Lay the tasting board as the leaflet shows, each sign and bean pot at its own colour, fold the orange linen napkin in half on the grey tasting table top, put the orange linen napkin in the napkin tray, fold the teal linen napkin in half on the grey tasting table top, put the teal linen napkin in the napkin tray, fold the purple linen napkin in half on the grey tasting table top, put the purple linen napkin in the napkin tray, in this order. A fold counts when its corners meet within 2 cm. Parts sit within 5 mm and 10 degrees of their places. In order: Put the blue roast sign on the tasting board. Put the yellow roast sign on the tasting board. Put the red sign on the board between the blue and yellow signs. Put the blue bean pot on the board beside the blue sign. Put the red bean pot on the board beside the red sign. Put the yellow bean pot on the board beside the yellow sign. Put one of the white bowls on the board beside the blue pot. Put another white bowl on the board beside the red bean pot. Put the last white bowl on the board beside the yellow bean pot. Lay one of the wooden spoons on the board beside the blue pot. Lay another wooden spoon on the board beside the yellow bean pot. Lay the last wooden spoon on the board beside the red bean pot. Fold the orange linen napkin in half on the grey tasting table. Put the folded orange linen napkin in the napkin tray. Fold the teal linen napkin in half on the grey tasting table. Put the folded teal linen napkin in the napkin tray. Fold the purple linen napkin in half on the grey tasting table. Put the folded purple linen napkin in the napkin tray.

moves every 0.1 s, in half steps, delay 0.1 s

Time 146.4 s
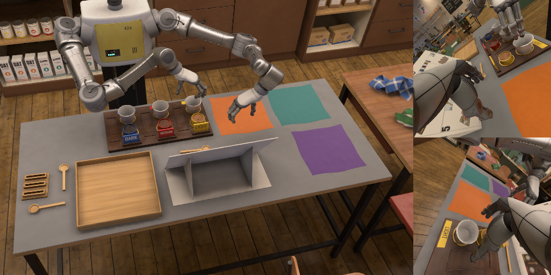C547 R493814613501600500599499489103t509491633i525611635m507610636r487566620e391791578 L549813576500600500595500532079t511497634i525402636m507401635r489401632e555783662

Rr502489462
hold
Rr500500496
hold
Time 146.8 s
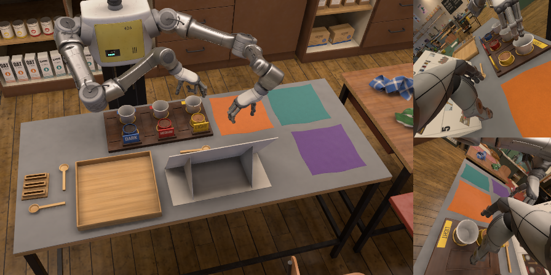C547 R493814613501600500599499489104t509490633i525607636m507612635r489543572e391791578 L549813576500600500595500532079t511497634i525402636m507401635r489401632e555783662

Lt500501500i500498500m500499500r500502500
Lt499505501i500493501m500496501r499518497
Lt498510500i500492500m500491500r499542481
Lt498511499i501493500m500489500r500549455
Li501493499m500491500r501531451
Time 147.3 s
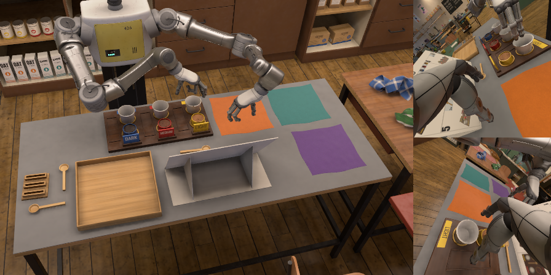C547 R493814613501600500599499489104t509490633i525607636m507612635r489543571e391791578 L549813576500600500595500532095t509505634i525394636m507394636r488436618e555783662

Lm500495500r502511468
Lr501502489
Lr500501493
Rt501505501i500504499m500499500 Lt501497500i500501500m500502499r500500495
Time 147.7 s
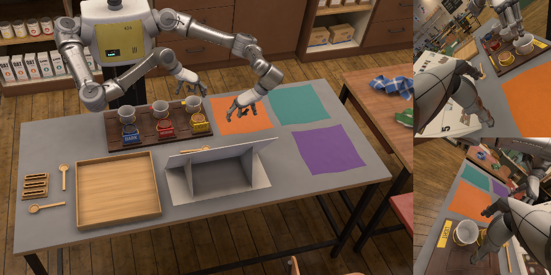C547 R493814613501600500599499489104t509490633i525607636m507612635r489543571e391791578 L549813576500600500595500532104t509510633i526388635m507387636r489457576e555783662

R492498496500502500500t501508501i500500499m500495500 L496498501499498498500t501493501i500504501m500505500
R483498488500504500500t502510501i500496499m500492500 L492498499499496498500t501491501i500507500m500508500
R472498476500508500500t502510500i500492499m500490500 L488498497498492501500t502490500i500506499m500510500
R464498465500510500500t502510500i501491500m500490500 L484498495498490501500t502490500i500505498m500510500
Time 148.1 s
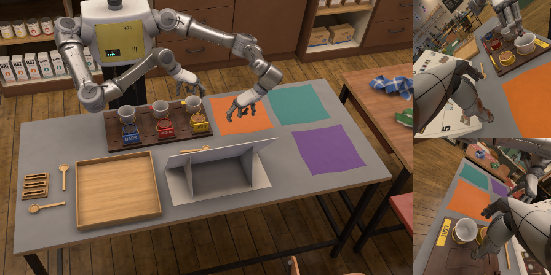C547 R491814611501600500599499487089t510500634i525604636m507605635r489543571e390792578 L548813576500600500594500534090t510502634i525397637m507395635r489457572e555783663

R453498453500514500500t502510500i501490500m500490500 L480498493500486500500t502491500i500506499m500510500
R443498443500516500500t502510500i500490500m500490500e440502480 L477498492500482500500t502491500i500507500m500510500e502500506
R436498433500520500500t502510500i500490500m500489500e430500480 L472498489498480501500t502490500i500509500m500511500e503500508
R431498427499522498500t502510500i500490500m500489500 L470498487498478501500t502490500i500510500m500511500
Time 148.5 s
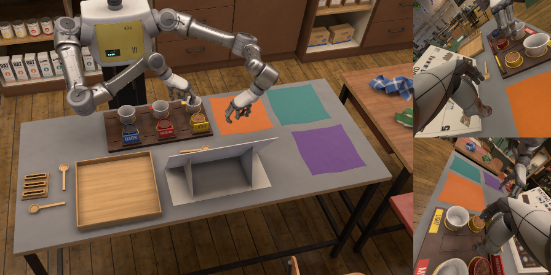C547 R481814600501600500597499476063t512513634i526591635m507592635r489543571e379793574 L545813573500600500590500545066t512489634i525405635m507408635r489457572e555783664

R427498425499522498500t501509500i500490500m500489500 L468500487498476501500t502490500i500511500m500511500
R427498425498522501500t501509500i500489500m500490500 L466500485498474501500t501491500i500511500m500510500
R427498425498522501500t501509500i500489500m500490500 L466498485498474501500t501491500i500510500m500510500
R428498424500522500500t500502500i500495500m500495500 L466498485498474501500t501493500i500507500m500505500
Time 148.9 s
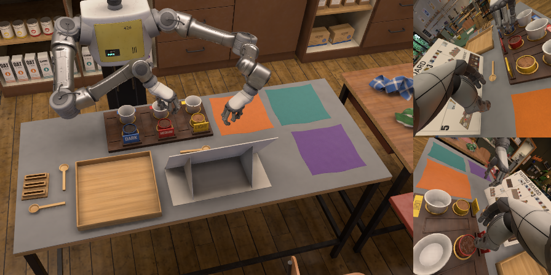C547 R466814583502600500592498461037t514525634i526578636m507578636r489543571e363794571 L538814570499600499580501560039t514477634i525420635m507422635r489457572e556784667

R427500425500522500500t500503500i500496500m500496500 L466500488497476502500t500498500i500505500m500504500
R427498425498522501500m500498499 L466500488497476502500t500501500i500502500m500501500
R428498426498520501500t501509498i499494499m500495498r500500498 L468498487498474501500t500495499i500503499m500504499r500500499
R427498425500520500500t500501500i500499500m500499500r501500500 L466498485498474501500t500499500i500501500m500501500
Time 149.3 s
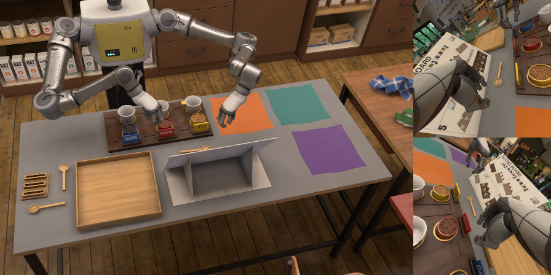C547 R451814566502600499584498447027t515529634i526572636m507572635r489543571e347795570 L531814566498600498568502574030t515473634i525426635m507427635r489457572e556785668

R425500426500522500500i500501500m500501501r500500501 L465500486497474500500t500498500i500501500m500501500
R424500427497522500500r500500501 L464502489497474500500t500492498i500505499m500504498r500499498
R423500430497520500500 L464500489498474501500t500501500i500499500m500499500r500500501
R423500430498520501500 L464500489500474500500t500502501i500500501r500500501
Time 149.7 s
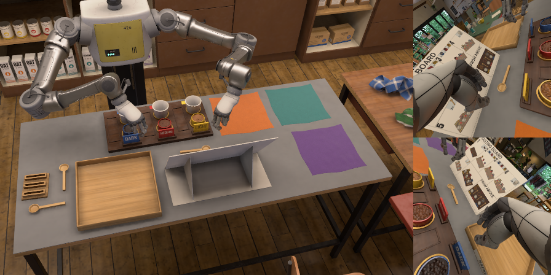C547 R436814550503600498575497434026t515529634i525572635m507572635r489543572e333795571 L525814563499600497552503585020t516467633i525430635m507431634r489456570e556786668

R420502430498520501500 L464500489499472498500
R420502432500518500500 L464502489497472500500
R418502434500518500500e446490515 L464500489498472501500
R418500434497518500500 L464500489500472500500
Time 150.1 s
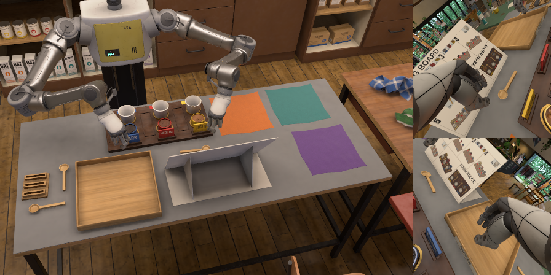C547 R420815535502600499566497424027t515529634i525572635m507572635r489543572e321794574 L518815560499600496533504594026t515471634i525428636m507428635r489457571e555788666

R418502434497518500500 L466502491500472500500
R418504436500516500500 L466502491499472498500
R418502436500516500500 L464502492499472498500
R416502438498516501500 L464500492500472500500
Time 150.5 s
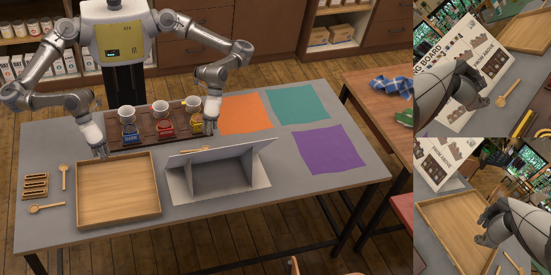C547 R403816520502600498556497417027t515529634i525572635m507572635r489543572e311792578 L511816557500600496513504599026t515471634i525428636m507428635r489457571e553792661

R416504438498516501500 L467502492500474500500
R416504438498516501500 L470504493500476500500
R415504439498518501500 L475510493500480500500
R416502438499518498500 L479514495499482498500
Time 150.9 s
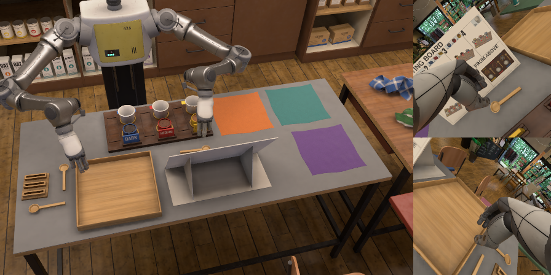C547 R385817506501600498545497411027t515529634i525572635m507572635r489543572e304790581 L504817555500600497494503600026t515471634i525428636m507428635r489457571e549796654

R418504439500516500500e488486504 L483518498500486497500
R418504439498516501500 L487522500500490500500
R418502439498516501500 L493524500
R419504441498516501500 L496526501500498500500
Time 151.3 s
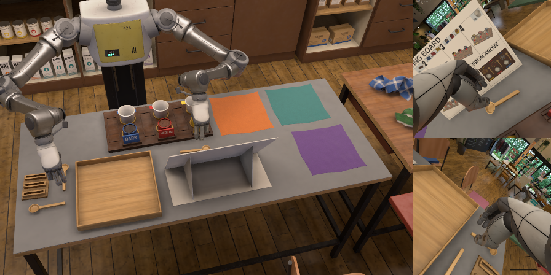C547 R370818494501600498536498407027t515529634i525572635m507572635r489543572e300788582 L501820554501600497485503599026t515471634i525428636m507428635r489457571e546800651

R427514445498514501500 L498526501
R437526452497512500500 L500526503
R456540468497510500500 L501526502
R474548482 L500526503
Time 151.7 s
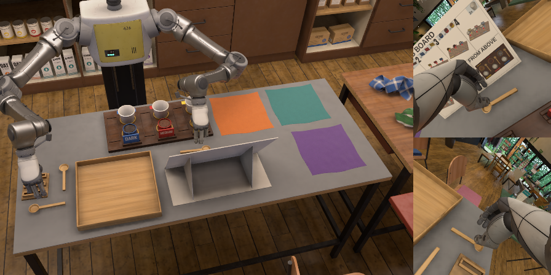C547 R353822481502600498525497403027t515529634i525572635m507572635r489543572e301788582 L501827554501600497484503599026t515471634i525428636m507428635r489457571e545803652

R491552494 L500526503e498508504
R498548501498502501500 L501524502
R500544503 L502524503
R500542503498500501500 L500524503
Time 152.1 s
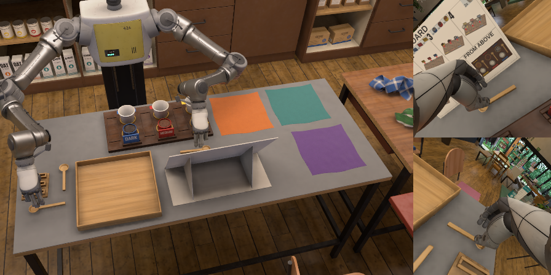C547 R351833479501600497523497403027t515529634i525572635m507572635r489543572e302793583 L501833554501600497484503599026t515471634i525428636m507428635r489457571e545805653

R502534503 L500518503
R502524503 L500512503
R501510502 L501506502
hold
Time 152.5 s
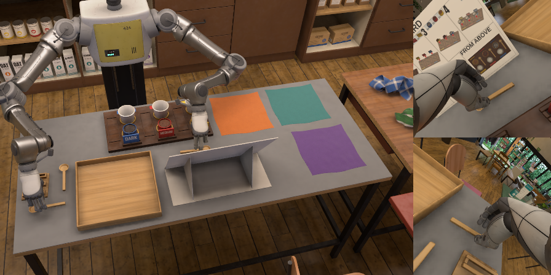C547 R351840479501600497523497403027t515529634i525572635m507572635r489543572e302797584 L501837554501600497484503599026t515471634i525428636m507428635r489457571e544807654

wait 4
R502496503 L501498502
hold
hold
R500498503
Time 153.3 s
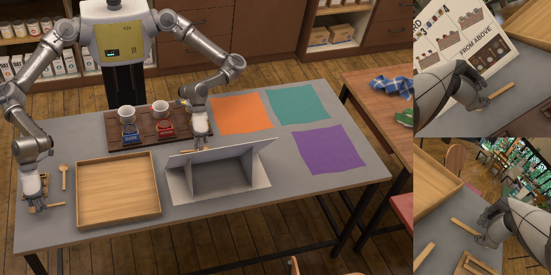C547 R351840479501600497523497403027t515529634i525572635m507572635r489543572e302797584 L501837554501600497484503599026t515471634i525428636m507428635r489457571e544808654

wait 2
R500504503
R500510503503500500500
R501516502
R500516500
R501516502
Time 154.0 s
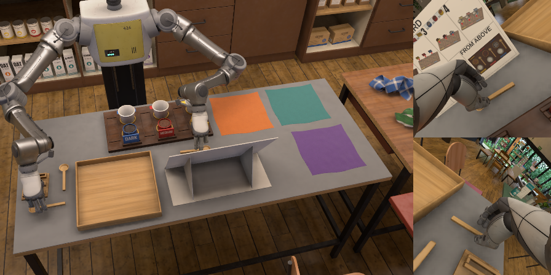C547 R351842479501600498523498403027t515529634i525572635m507572635r489543572e303798583 L501837554501600497484503599026t515471634i525428636m507428635r489457571e544808654

R500514503
R500510503
R500506503
hold
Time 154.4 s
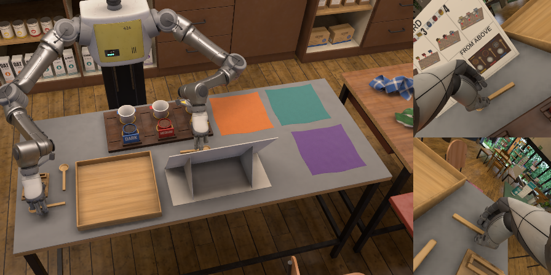C547 R351846479501600498523498403027t515529634i525572635m507572635r489543572e304799584 L501837554501600497484503599026t515471634i525428636m507428635r489457571e544808654

hold
Rt501504500i500497500m500496500
Rt501505500i500495500m500495500
Ri500495500m500495500
R500504500500500500500t501506500i500495500m500495500
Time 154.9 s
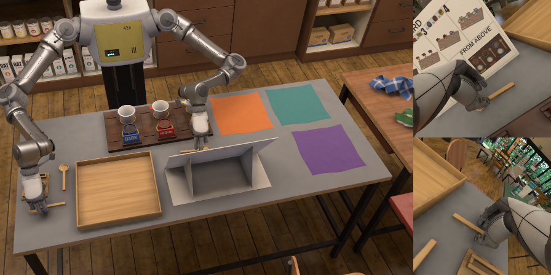C547 R351846479501600498523498403023t515530635i526569635m507569635r489543572e304799584 L501837554501600497484503599026t515471634i525428636m507428635r489457571e544808654

R500504500t501506500i500495500m500495500
Rt501508500i500495500m500495500
Rt502509499i500495500m500495500
Rt502511499i500495500m500494500
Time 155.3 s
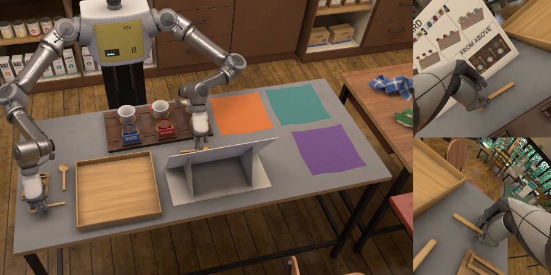C547 R351845479500600499523499403016t515531636i526563636m507563636r489543572e304799583 L501837554501600497484503599026t515471634i525428636m507428635r489457571e544808654

Rt502512499i500494500m500494500
Rt502510499m500498500
Rt502513496i499497498m500497498r500500499
Rt503520493i498495497m499494496r500500497
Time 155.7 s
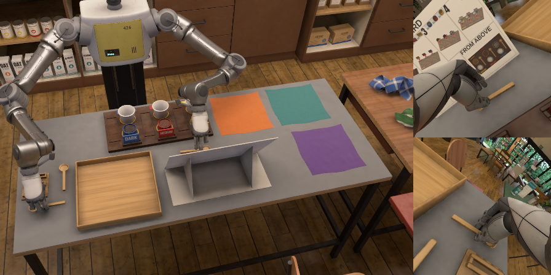C547 R351845479500600499523499403009t515533637i526558636m507558636r489543572e304799583 L501837554501600497484503599026t515471634i525428636m507428635r489457571e544808654

Rt503525491i498493496m499492495r500500497
Rt503524492i498492497r500500497
Rt503523492i498491497r500500497
Rt503523493r500500497
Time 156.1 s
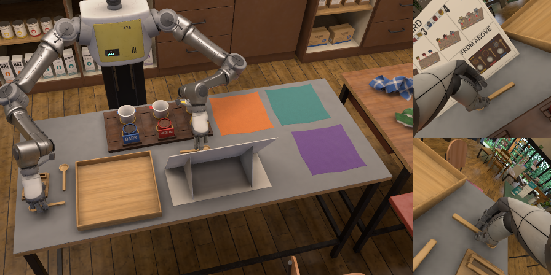C547 R351846479500600499523499403007t516535635i526558635m507558635r489543568e304799583 L501837554501600497484503599026t515471634i525428636m507428635r489457571e544808654

Rt502523493r500500497
Rt502523492r500501497
Rt502523492r500501497
R501502502t502523492r500501497
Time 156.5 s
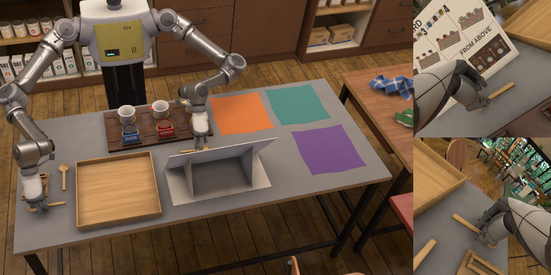C547 R351846479500600499523499403007t516535635i526558636m507558635r489544564e304799583 L501837554501600497484503599026t515471634i525428636m507428635r489457571e544808654

R501496502t502523492r500501498
R501490502t502523492
R500482503t502522493m499491496r500502499
R500478503t502522493
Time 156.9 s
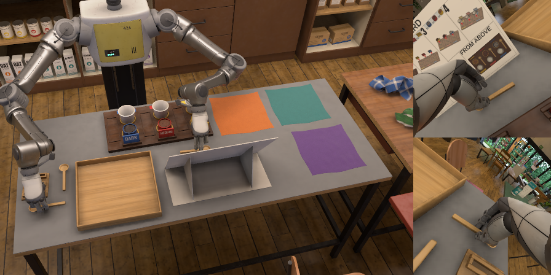C547 R351845479501600499523499403007t516535635i526558636m507558635r489545561e304799583 L501837554501600497484503599026t515471634i525428636m507428635r489457571e544808654

R500478503t502522493
R501480502t502522493
R501482502t502522493e502486493
R501482502t501522493
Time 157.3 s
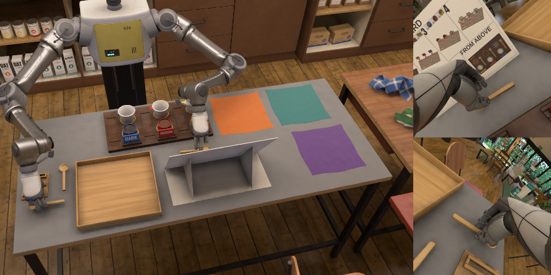C547 R351841479500600498523498403007t516535635i526558636m506558635r489547560e303797583 L501837554501600497484503599026t515471634i525428636m507428635r489457571e544808654

R500482503t501522493
R500486503t501522493
R500492503t501522493
Rt501522493i498490496
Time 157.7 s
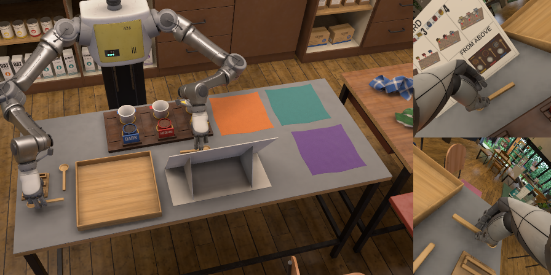C547 R351838479501600498523498403007t516535635i526558636m506558635r489547560e303795583 L501837554501600497484503599026t515471634i525428636m507428635r489457571e544808654

Rt501522493
Rt501522493
Rt501522493 L500502503
Rt501522493 L500508503
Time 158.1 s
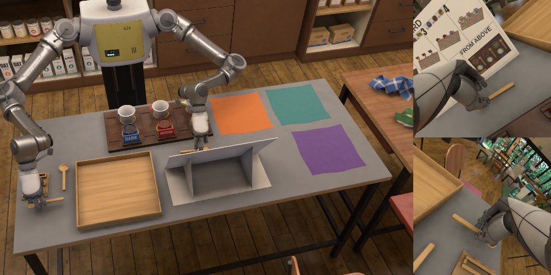C547 R351838479501600498523498403007t516535635i526558636m506558635r489547560e303795583 L501837554501600497484503599026t515471634i525428636m507428635r489457571e544808654

Rt501522493 L501516502503500500500
Rt501522493 L501520502506500501500
Rt501522493 L501522502
Rt501522493 L501524502503500500500
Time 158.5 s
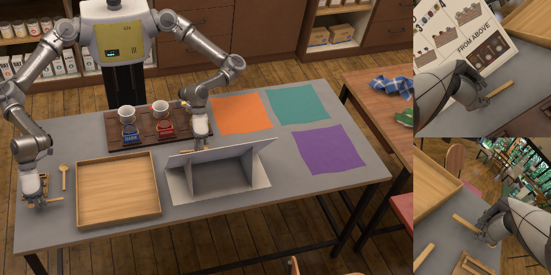C547 R351838479501600498523498403007t516535635i526558636m506558635r489547560e303795583 L501839554501600498484502599026t515471634i525428636m507428635r489457571e544809654

Rt501522493 L500520503503500500500
Rt501522493 L500514503
Rt500522493 L501510502
Rt500522493 L501508502
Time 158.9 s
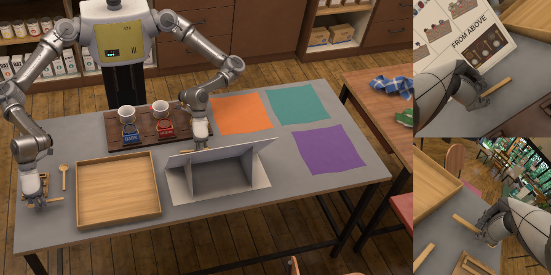C547 R351838479501600498523498403007t516535635i526558636m506558635r489547560e303795583 L501844554500600501484499599026t515471634i525428636m507428635r489457571e543810654

Rt500522493 L498504501
Rt500522493
Rt500522493
Rt500522493 L501498502
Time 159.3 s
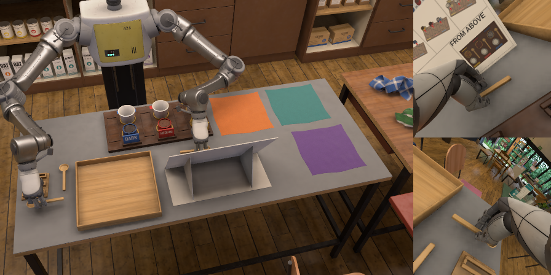C547 R351838479501600498523498403007t516535635i526558636m506558635r489547560e303795583 L501846554501600501484499599026t515471634i525428636m507428635r489457571e543811654

Rt500522493
Rt500522493 Lt501496500i500505500m500503500
Rt500522493 Lt501494500i500507500m500505500
Rt500522493 Li500507499m500505500
Rt500522493 Lt501495500i500507499m500505500
Rt500522493 Lt501496500i500506500m500505500
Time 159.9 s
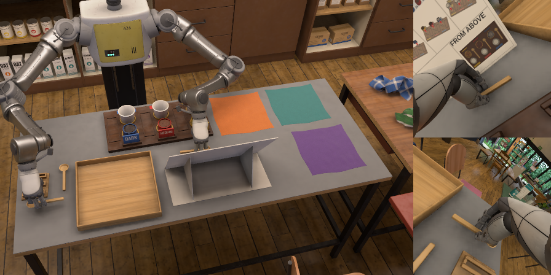C547 R351838479501600498523498403007t516535635i526558636m506558635r489547560e303795583 L501846554500600501484499599014t516465634i525436635m507433635r489457571e543811655

Rt500522493 Lt501496500m500505500
Rt500521493 Lt500501500i500499500m500505500
Rt500521493 Lm500505500
Rt500522493 Lt501492498i499506499m500502499
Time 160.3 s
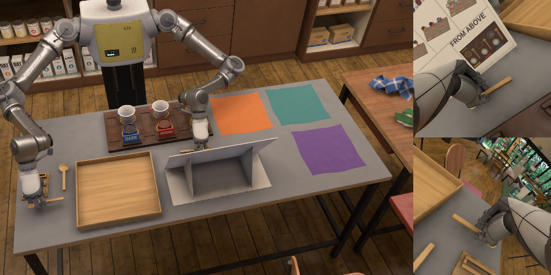C547 R351838479501600498523498403007t516535635i526558636m506558635r489547560e303795583 L501846554500600501484499599010t516464635i526438636m507438636r489457571e543811655

Rt500522493 Lt502484495i499510497m499503497r500500497
Rt499521493 Lt502479493i498511496m499506496
Rt499521493 Lt502481493i498510496r500500497
Rt499521493 Lt502482494r500500497
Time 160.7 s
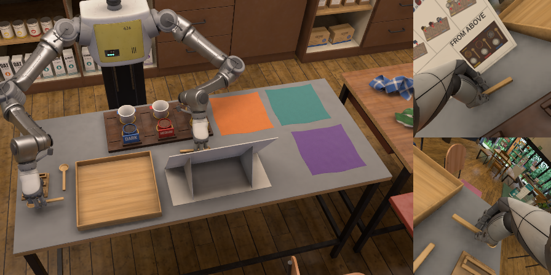C547 R351838479501600498523498403007t516535635i526558636m506558635r489547560e303795583 L501846554500600501484499599007t516462634i526440636m506438635r489457569e543811655

Rt499521493 L500498503t502482494r500500497
Rt499521493m500492496 Lt502482494r500500497
Rt499521493i497490496 Lt502482494r500499497
Rt499521493 Lt502482494r500499497
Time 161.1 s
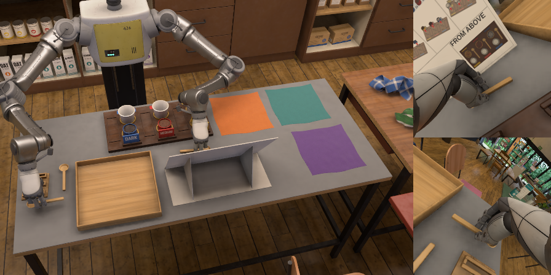C547 R351838479501600498523498403007t516535635i526558636m507558635r489547560e303795583 L501846554500600501484499599007t516462634i526440636m506438635r489456565e543811655

Rt499521493 L500496503t502482494r500499497
Rt499521493 L500490503t502482494r500499498
Rt499521493 L501484502t502482494
Rt499521493 L501480502t502482494r500498499
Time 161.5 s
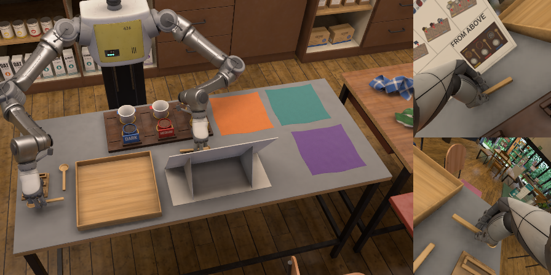C547 R351838479501600498523498403007t516535635i525558636m507558635r489547560e303795583 L501845554500600501484499599007t516462634i526440636m506438635r489455561e543811655

Rt499521493 L501480502t502482494
Rt499521493 L500480503t502482494
Rt499521493 L498482501t502482494
Rt499521493 L498482501t501482494
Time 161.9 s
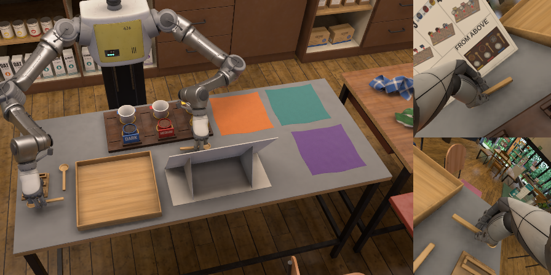C547 R351838479501600498523498403007t516535635i525558636m507558635r489547560e303795583 L501841554501600501484499599007t516462634i526440636m506438635r489453560e543809654

Rt499521493 L498486501t501482494
Rt499521493 L501492502t501482494
Rt499521493 Lt501482494
Rt499521493 Lt501482494i497511496
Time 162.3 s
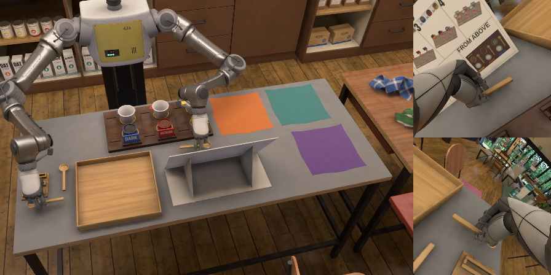C547 R351838479501600498523498403007t516535635i525558636m507558635r489547560e303795583 L501839554501600501484499599007t516462634i526440636m506438635r489453560e544808653

Rt499521493 L500498503t501482494
R500492503t498521493 L500494503t501482494
R500484503t498521493 L500486503t501483494
R500472503t498521493 L500474503t501483494
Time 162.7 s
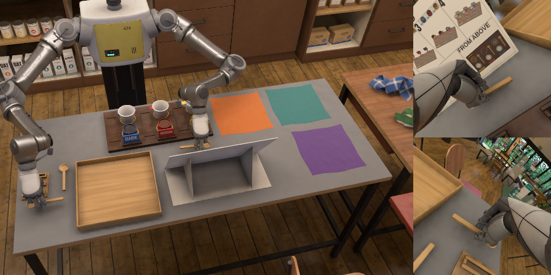C547 R351838479501600498523498403007t516535635i525558636m507558635r489547560e302795583 L501838554500600501484499599007t516462634i526439636m506438635r489453560e544808653

R501458502t498521493 L500462503t501483494
R502446503t498521493 L501454502t501482494
R502440506500498500500t498521493 L501452502t501483494
R509442518500492500500t498521493 L500452503501502502500t501483494
